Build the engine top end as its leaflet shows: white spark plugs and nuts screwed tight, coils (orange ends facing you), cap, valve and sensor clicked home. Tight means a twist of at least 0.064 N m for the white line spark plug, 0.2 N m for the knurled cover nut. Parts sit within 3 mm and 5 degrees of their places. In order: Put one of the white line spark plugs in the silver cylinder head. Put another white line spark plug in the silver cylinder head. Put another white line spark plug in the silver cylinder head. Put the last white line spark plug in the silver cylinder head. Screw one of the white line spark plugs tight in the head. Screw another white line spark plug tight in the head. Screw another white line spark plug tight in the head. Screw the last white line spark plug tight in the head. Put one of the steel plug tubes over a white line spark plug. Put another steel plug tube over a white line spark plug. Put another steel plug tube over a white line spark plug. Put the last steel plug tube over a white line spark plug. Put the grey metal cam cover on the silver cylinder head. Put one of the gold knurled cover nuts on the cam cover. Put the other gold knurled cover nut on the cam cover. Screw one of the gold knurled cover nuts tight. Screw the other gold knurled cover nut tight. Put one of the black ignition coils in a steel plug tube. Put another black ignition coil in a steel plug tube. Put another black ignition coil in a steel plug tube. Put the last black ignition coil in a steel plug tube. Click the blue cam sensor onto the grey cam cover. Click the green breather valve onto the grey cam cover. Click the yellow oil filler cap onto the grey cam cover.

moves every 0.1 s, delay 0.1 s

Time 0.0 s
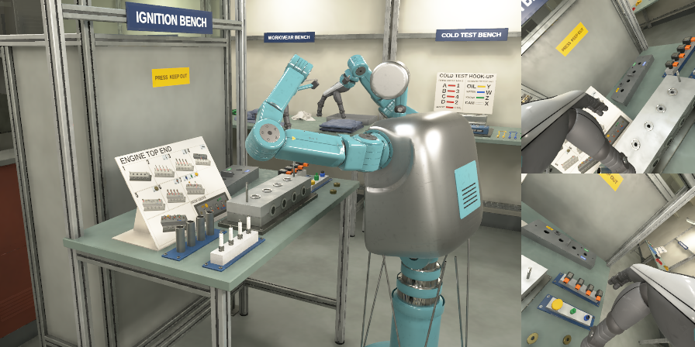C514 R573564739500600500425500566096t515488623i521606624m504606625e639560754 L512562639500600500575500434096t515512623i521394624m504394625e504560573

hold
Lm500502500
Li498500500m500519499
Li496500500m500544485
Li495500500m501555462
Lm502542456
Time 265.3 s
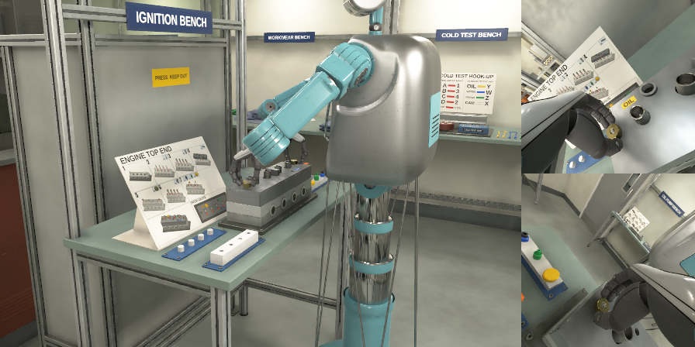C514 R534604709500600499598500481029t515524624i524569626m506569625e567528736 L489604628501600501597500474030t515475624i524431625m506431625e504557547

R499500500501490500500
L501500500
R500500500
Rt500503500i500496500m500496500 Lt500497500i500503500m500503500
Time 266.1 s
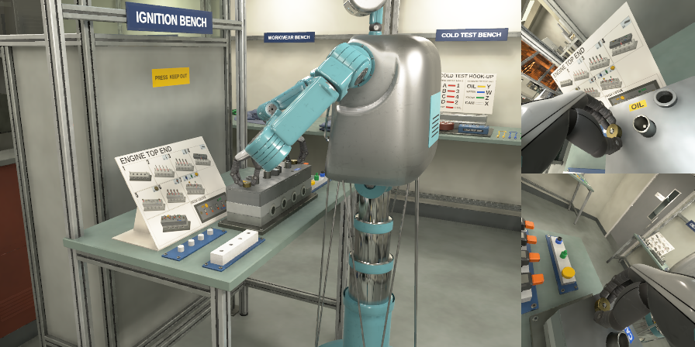C514 R534604709500600500600500506023t515527625i524564626m506564625e564527734 L489604628500600500600500499023t515473624i524435625m506435625e506562555

Rt500501500i500498500m500499500 Li500505500m500501500
Rt501507499i499498499m500499499 Lt500496499i499501499m500501499
Rt501512497i499496498m500498498 Lt501492498i499502498m500503498
Rt501513497i499494498m500496498 Lt501490498i499503498m500504498
Rm500495498 Lt500493499
R500500500500505500500 L500500500500505500500e496494496
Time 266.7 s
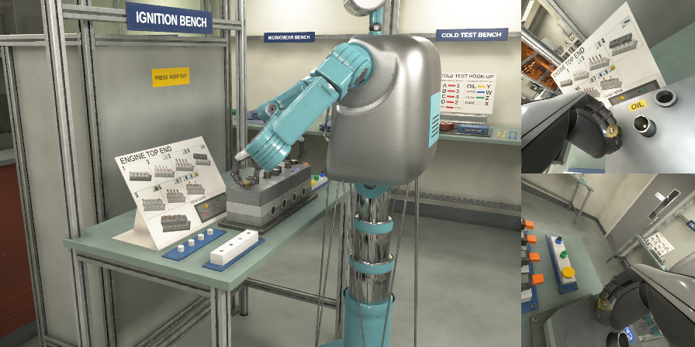C514 R534604709500600500600500506020t515528624i524562626m506562625e564527734 L489604628500600500600500499020t515472624i524437625m507437625e506562555

R500500500500523500500e507501506 L500500500500523499500e492482479
R501500500500542500500 L500500500500542499500
R501500499500551500500 L501500500500551500500t500493499
R500500499499552500500e526503519 L501500500500553500500t500492498
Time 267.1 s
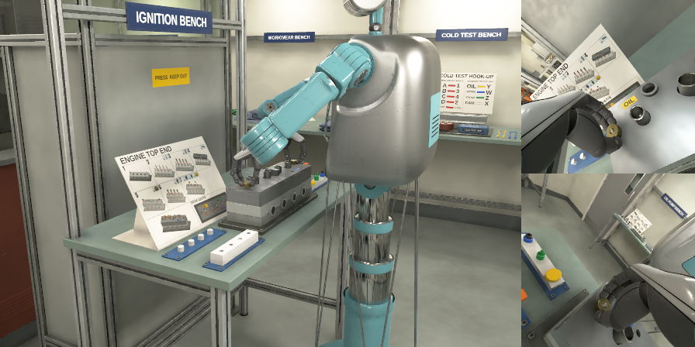C514 R534604709500600501594500465019t514528624i524561626m507562625e567528737 L489604628500600499591499458020t515473624i524437625m507438625e503555547

R500500500499552501500 L501500500500553499500t500491498i499505499m499504499
R501500499500551501500 L502501499500552499500
R500500499500548500500e536500519 L502500500501548499500m500505498e488468494
R500500500499544500500 L502500500501544499500e481464505
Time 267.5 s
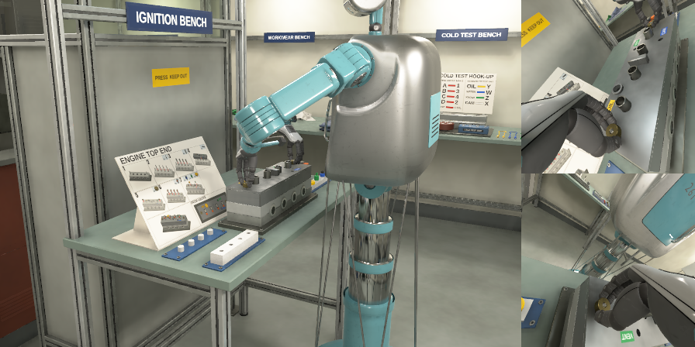C514 R534604709500600501543501410019t514527624i524561626m507562625e580529745 L490604628500600498537499407020t515471624i524437625m506437625e500541535

R500501500499540500500 L501500499501540499500e479466514
R501500500500537500500 L500500499500537499500
R501500500500535500500t503511497 L500500499500535499500
R500501499500536500500 L500500499500537499500
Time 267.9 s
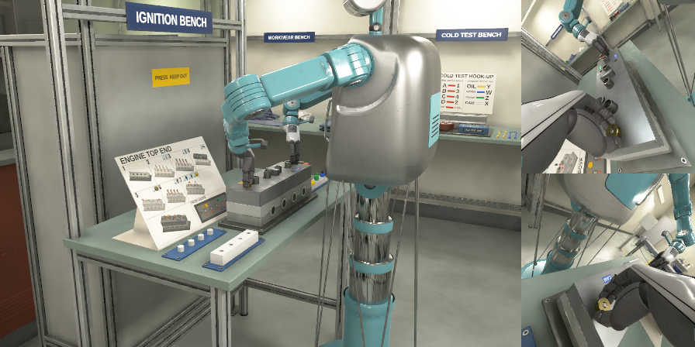C514 R534604709500600500486500401019t514528624i524561626m507562625e594528751 L490604628500600499480499402020t514472624i524437625m507437625e493528539

R500501500500539500500e525491507 L501500499500540500500
R501501500500540500500 L501500500500540500500
R501501500500537500500 L501500500500537499500
R501501500500533500500 L501500499500533499500
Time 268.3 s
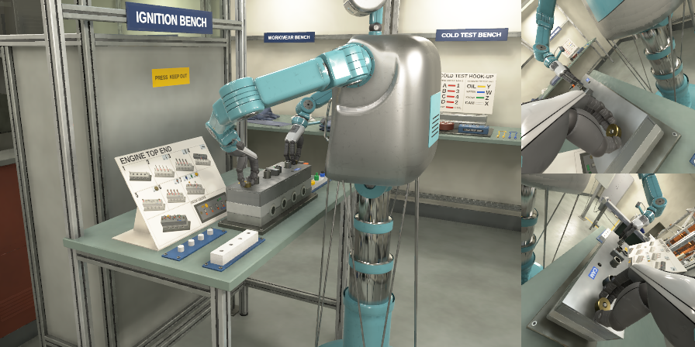C514 R534604709500600500435500424019t515528624i524561626m507562625e605525754 L490604628500600499431499428020t515472624i524437625m507437625e489530548

R501501499500530500500 L501500499500531500500
R501501499500532500500 L501500499500533501500e493500528
R501501499501534500500 L501500499500535500500
R500501500501536500500 L501500499499536500500
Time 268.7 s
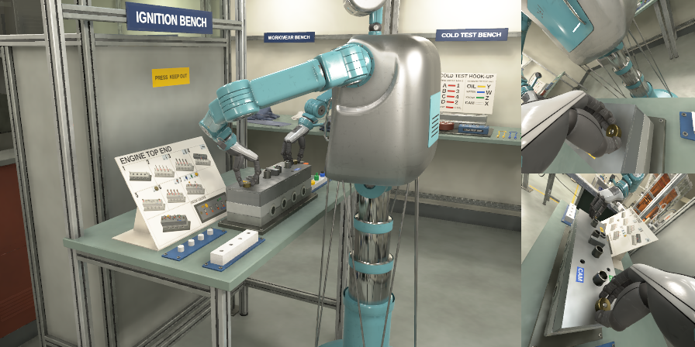C514 R534604709501600499408500462019t514528624i524561626m507563625e611526754 L490604627500600500405500469020t514472624i523438625m506437625e486532559

R500501500501542500500 L500500499499541501500
R500501501501549500500 L500500499500548501500e496497540
R500501502501553500500 L500500499500552500500e497491540
R500501502501553500500 L500500499499552500500t501489497i500503499
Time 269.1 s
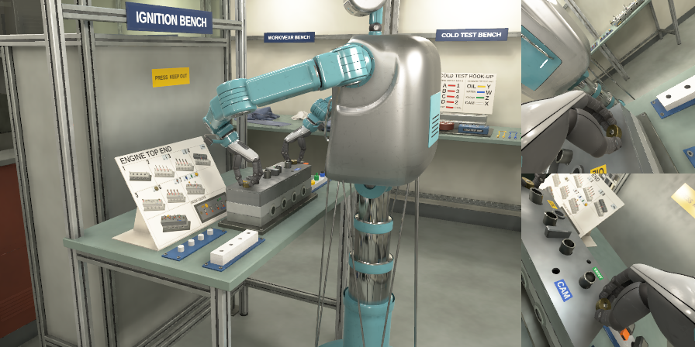C514 R533604708500600499403501525018t515529624i524560626m507563625e612537751 L490604627500600500405500532020t514473624i523438625m507438625e485532574

R500501501501553500500 L500500499499552501500e501492531
R501500501502552500500 L500500499500551501500
R501500501502536499500 L500500499500536500500
R501500500501516499500
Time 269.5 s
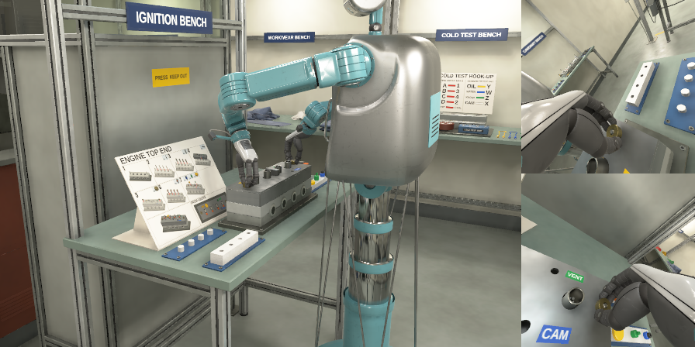C514 R533604709499600499445500583018t516529624i524560626m507563625e600551742 L490604627501600500451500587020t515473624i524438625m507438625e485528587

R502500500501504499500t501508498 L500499499500503501500
Rt501506499i499496498m499495498 Lm499503499
Ri499497499 L500500499t500491498i500502499
R501500500501498499500t500503500i500498500m500498500 L500500499500498501500t500496500i500501500m500501500
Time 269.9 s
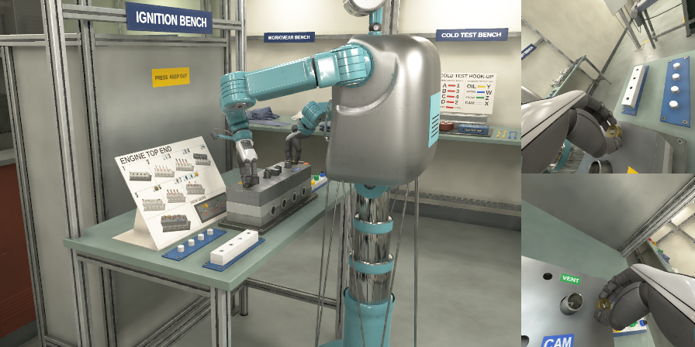C514 R533604709499600500451500587019t516528624i524561625m506563625e597554740 L490604627501600500457501590020t515473624i524438625m506438625e485528588

R501500500500495499500t499500500i500500501m501500500 L500500499500495501500t500501500i500499500m501500500
R501501500500480500500t500499500i500501500m501501500e512486513 L500500499500480501500t500501500m501499500
R501501500500461500500t500498499i500501499m500502499 L501500499500461501500t500501500i500498500m500498500
R501500500500450500500t500498499i500502499m500503499 L500500500500450500500t500502500i500497500m500497500e498504476
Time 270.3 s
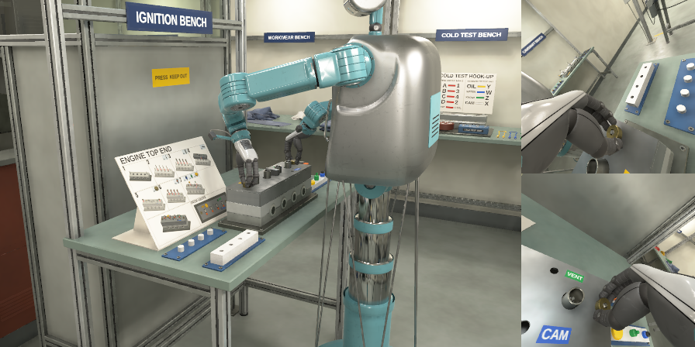C514 R533604709500600500434500575022t517527624i524563626m507564626e599551742 L490604627500600499439501579023t515475624i524437625m507437625e485528587

R501500499500448500500t499497500i500503500m500504500 L500500500500448500500i500497500
R500500499500447500500i499503500 L500500500500448501500i500497500m500497500
R500500499499447500500t499499500i500504500e517467514 L500500500501449501500t500499500i500497500m500497500e501502460
R500499500499452500500t499501500i500504500 L500500500501453500500m500497500
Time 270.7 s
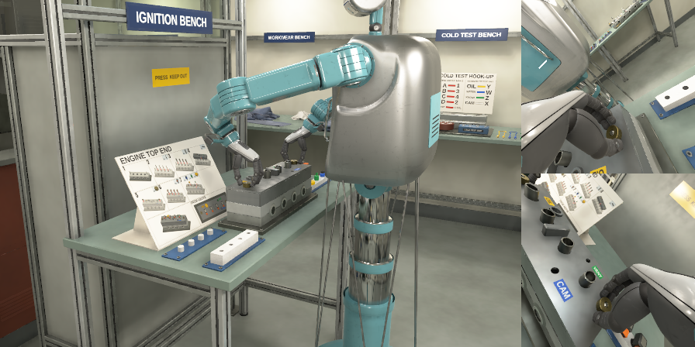C514 R534605708501600501400501509028t516524624i524566626m507568625e612538751 L490604627500600499401500515028t515477624i524434625m507434625e484531575

R500499501499458500500 L500500501501458500500i500498500
R500499501499461500500e486473506 L500500500501462500500e506499466
R499499501499465501500 L499500500501466500500
R498499502500469501500 L500500500500469500500
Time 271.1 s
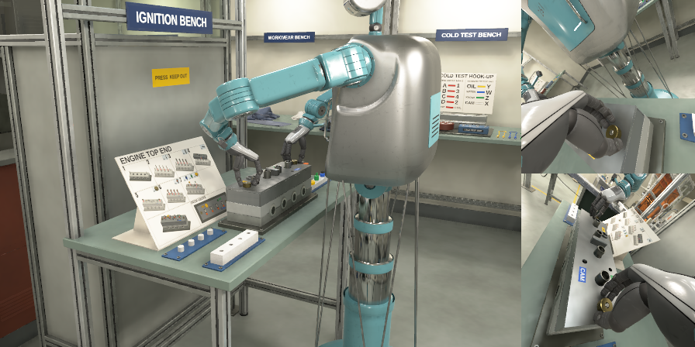C514 R534604708501600500414501450029t515525624i524569626m507568625e611526754 L490604627500600499410500456029t515476625i524432625m507431625e486531559

R499500501500470500500 L500500500500470500500
R499500501500466500500e487508497 L500500500501467500500e507492474
R500499499500460500500 L500500500500461501500
R501499499499458500500 L500500500500458501500
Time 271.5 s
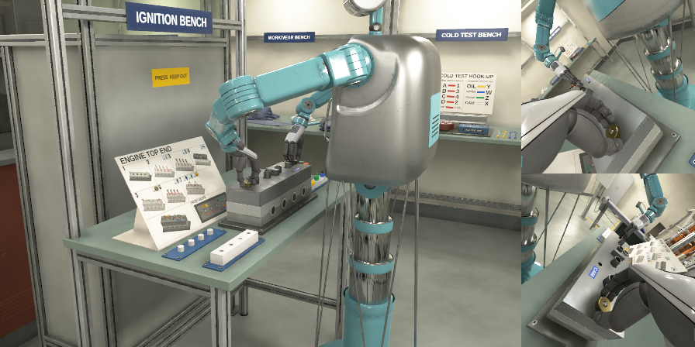C514 R534605709500600501447501415029t515525624i524569626m507568625e604524754 L490604627500600499442499419029t515475625i524431625m507431625e489529548

R500499499499460500500 L500500500501460500500
R500500499500463500500m499501500 L501500500501464499500e510503483
R500500500501464500500 L502500501501465499500e514516483
R500500501501463500500 L501500501500463500500e518528485
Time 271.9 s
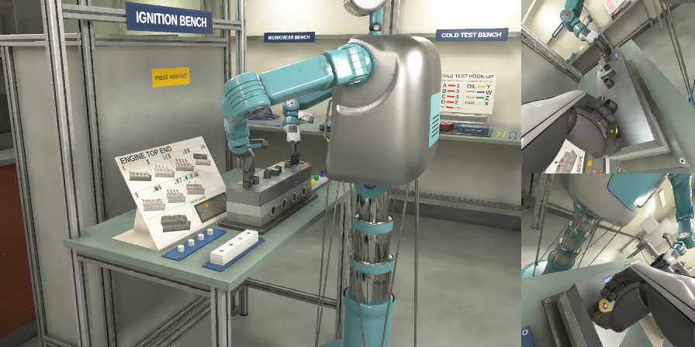C514 R534604708500600500502500400029t516525624i524569626m506569625e594528751 L490604627500600499494499400029t515475625i524431625m507431625e492527539

R500500500500461500500 L499500500500460501500e520534489
R499501501501457500500 L497500500500456501500
R500501501501452500500 L498500500500451501500
R500500501501448500500e465497479 L498499501500448501500
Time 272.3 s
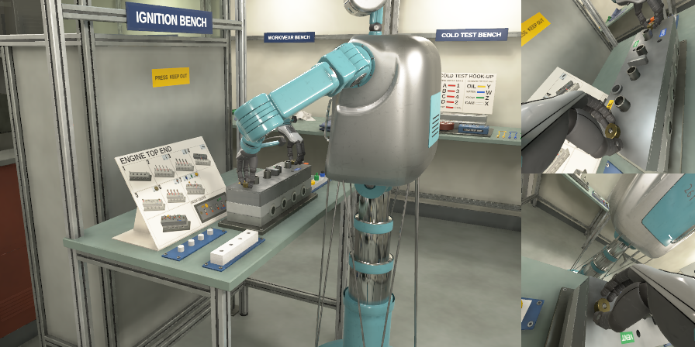C514 R534604709500600499558500419030t516525624i524569626m506569625e580529745 L490604627501600499552499415029t515475625i524431625m507431625e500539535

R499500501501447500500e466491479 L498499501500447501500
R499500501502448500500 L499500500500447501500
R499500501501449500500e477491483 L500501499499448501500e504533545
R500500501501463500500 L501501500498463501500
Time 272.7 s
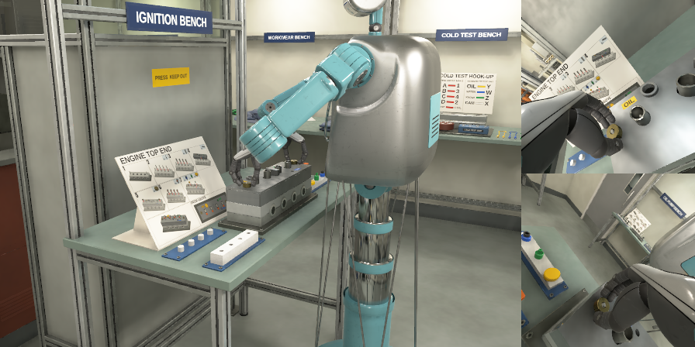C514 R534604708500600499598500482030t515525624i524569626m506569625e567527737 L489604628501600501597499476029t515475625i524431625m507431625e502554546

R500500501501484500500 L501500500498484501500
hold
hold
hold
hold
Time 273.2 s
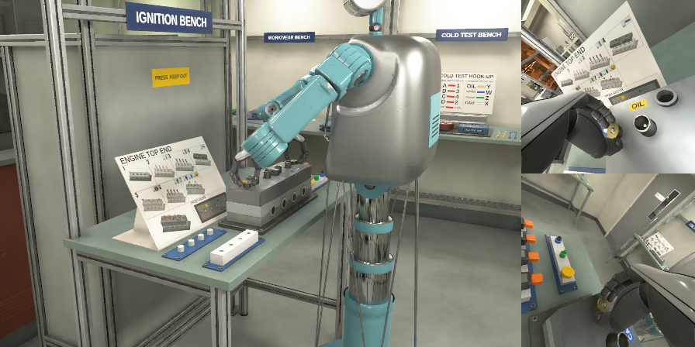C514 R534604709500600500600500506030t515525624i524569626m506569625e563526734 L490604627500600499600500499029t515475625i524431625m507431625e503560555

L500500501
L500501501
hold
hold
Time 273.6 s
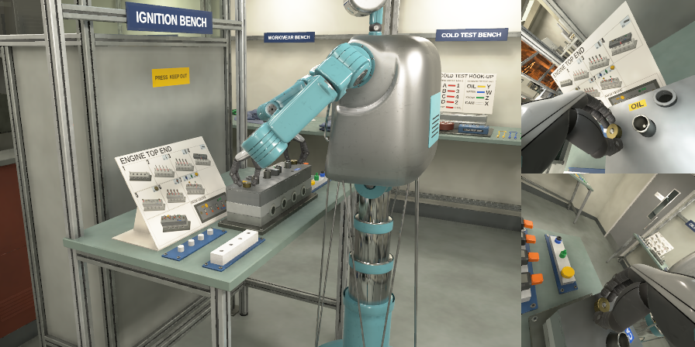C514 R534604709500600500600500506029t515525624i524569626m506569625e563526734 L490604628500600499600500499029t515475625i524431625m507431625e503560555

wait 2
Le512511499
Le524522499
L500500500e529526500
Le530525503
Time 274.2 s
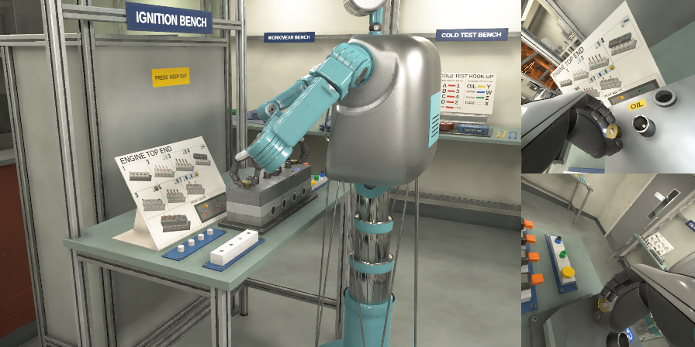C514 R534604709500600500600500505029t515525624i524569626m506569625e563525734 L490604628500600499600500499029t515475625i524431625m507431625e508564555

Le531524505
Le533523507
Le535522509
Le531517509
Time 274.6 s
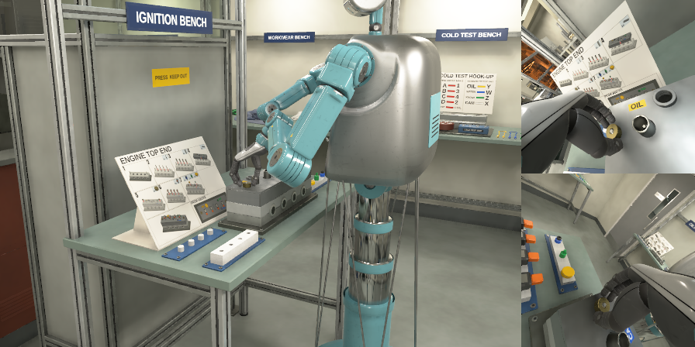C514 R534604709500600500600500505029t515525624i524569626m506569625e563526734 L489604628500600499600500499029t515475625i524431625m507431625e521575557

hold
L500500500
hold
hold
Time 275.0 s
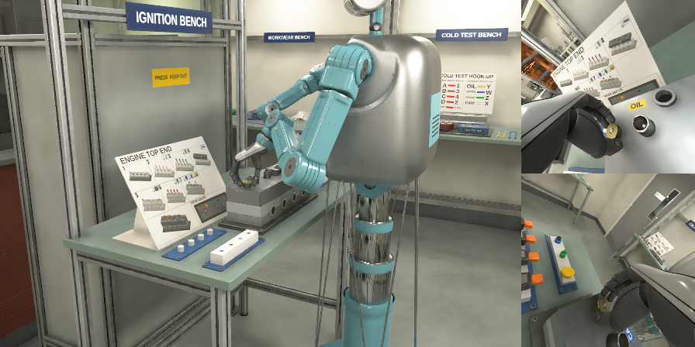C514 R534604709500600500600500505029t515525624i524569626m506569625e563525734 L490604628500600499600500499029t515475625i524431625m507431625e529579559

Ri500498500m500499500 Lt500498500i500499500
Rt500504500i500493500m500495500 L500500500t500494500i500504500m500505500
hold
Rt500501500i500493499m500495500 Lt500495500m500505500
Rt500498500i499493500m500495500 Lt500500499i500504500m500502500
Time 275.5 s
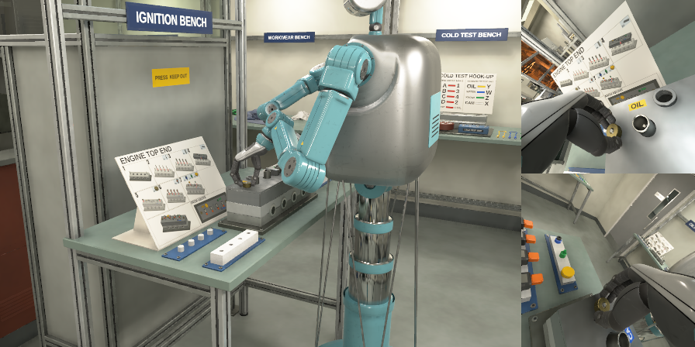C514 R534604709500600500600500506024t515526624i524564626m506566625e563525734 L490604628500600499600500499023t515472625i524434625m507435625e529579559

Ri499498500m500495500 Lm499500500
Rm500495500 Li500502501
R499500500500513500500t500501500i500496499m500499500 L500500500500513499500t500494499i499500500m500503499
R499501500500534501500t500506499i500494498m500498498 L499500500501534499500t501490498i499501499m500505498
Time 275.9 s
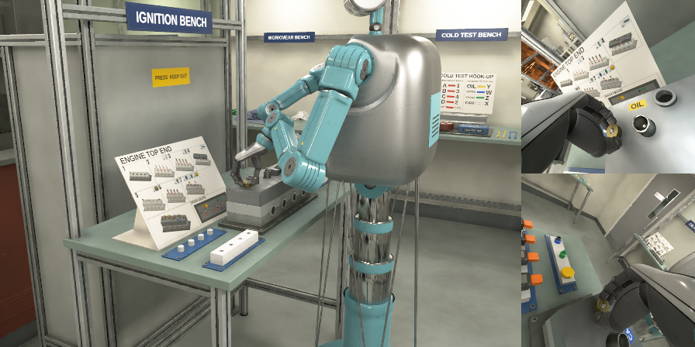C514 R534604709500600500600500505022t515524624i524562626m506561626e563525734 L490604628500600499600500499022t515473624i524436626m506435626e529579559

R499501500500547501500t501510498i499492498m500496498 L499500500501548500500i499502498
R499500499500552500500t501511498i498492498m500494497e523504518 L500500500501552500500t500490498i500503499
R499500499499553500500 L500500500501553500500t499489498m500504499
R499500499499552500500 L500500500501553499500i500503499
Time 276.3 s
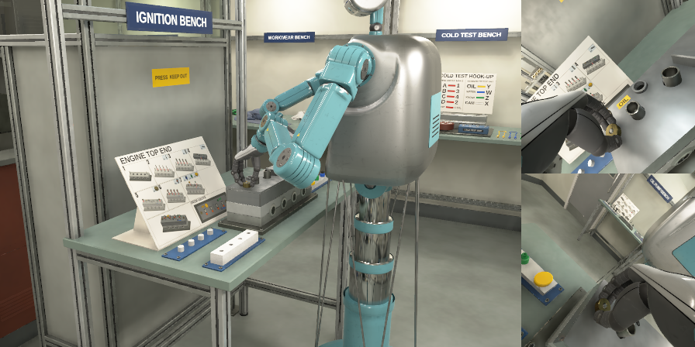C514 R534604709500600501585500447019t515527624i524559626m506562625e571528739 L490604628500600499581499442019t516470624i524436625m506436625e522569543

R499500499500552500500e537499521 L500500500500553499500
R499500500500552500500 L500500500501552499500t499490497m500505498
R499500500500552501500t501508498i499494498m500495498 L499500500501552499500
R499500501500552501500t501509498e543493516 L499500500501552499500
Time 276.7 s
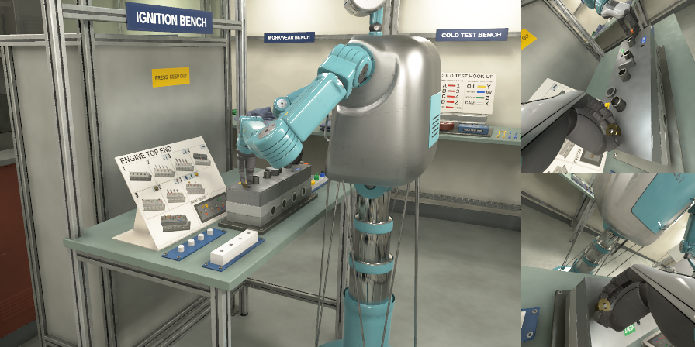C514 R534604708501600501524500403018t515527624i524559626m506561625e586528748 L490604627500600499517499402019t516470624i524437625m506436625e510553534

R499500501499550501500 L500500501501550499500
R499501501500546501500 L500500501501546499500
R500501502500541500500m499494498 L501500501500543500500
R500500502500536500500 L501500501500538500500
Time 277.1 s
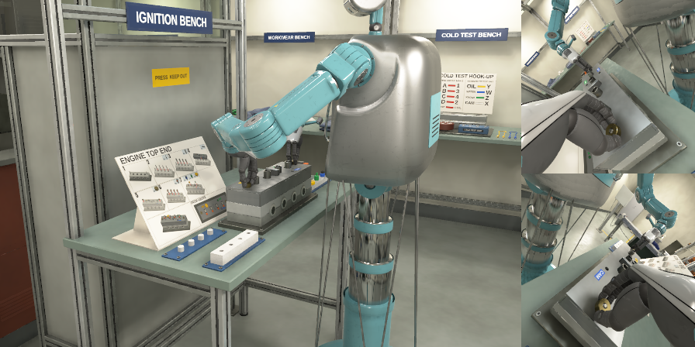C514 R534604708500600501453501412018t515527624i524559626m507562625e602525753 L490604627500600500448500414019t516470624i524436625m506435625e501550543

R500500501500532501500 L501500501500533499500
R501500501500530501500 L501499501499530499500
R501501501500531500500 L502500501499532500500
R501501501501533500500 L502500500500535500500
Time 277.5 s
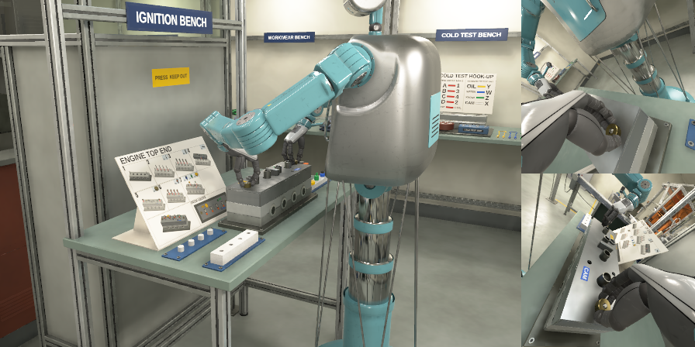C514 R533604708500600500417500445018t515527624i524559626m506562626e609524755 L489604627500600500413500450019t516470624i524437625m506436625e496551555

R501501501501536500500 L502500500500536500500
R501501501501542500500 L502500500499541500500
R501500501501548500500 L502500501499548501500e488485537
R501500501501552500500 L502499501499552500500e483471537
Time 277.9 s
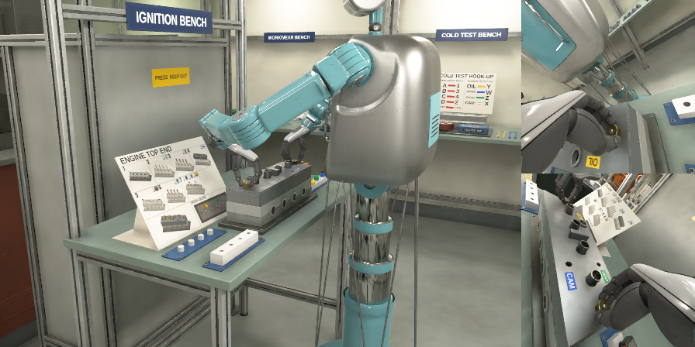C514 R533604708500600499400500495018t515527624i524559626m506562626e613533752 L489604627500600501400500502019t515470624i524437624m506436625e493550568

R501500501501553500500e471531484 L502499500499553500500t499489497i500501500e483464535
R501500501501553500500 L501500500499553500500e487463533
R502500500501552500500 L501499499499553500500e492468529
R502500500501537499500 L501499499499538500500
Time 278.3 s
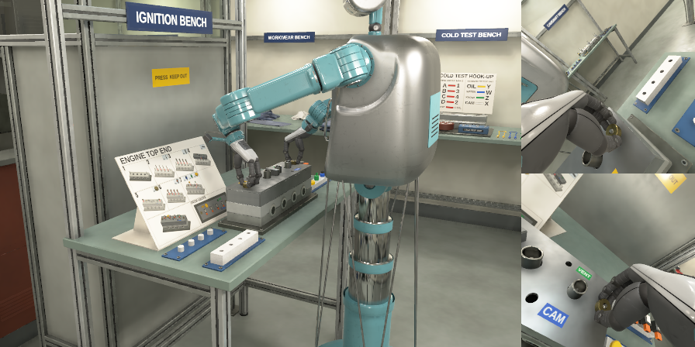C514 R533604709500600499425500566018t515527624i524559626m506562626e602546746 L489604628500600500429500570019t516470624i524437625m506436625e487536582

R502500499501517499500 L501499498499517500500e498491508
Rm500495498
hold
Lt498490497
